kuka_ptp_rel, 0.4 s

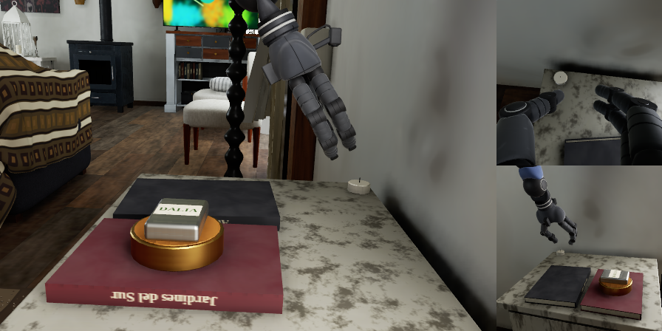R joints -30 124 1 112 -50 -16 -100, 675 -727 100, 30 -41 -86, -69 -71 11, 53, tips 0 -39 177, 15 37 178, -15 37 178. Torso joints 444. Camera 99 -1130 238, 67 69 -26, 72 -69 4

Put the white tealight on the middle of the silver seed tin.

PTP_REL {A1 -8.45, A2 3.46, A3 5.36, A4 -5.62, A5 1.84, A6 1.84, A7 0.90}
GRIP(53.8)
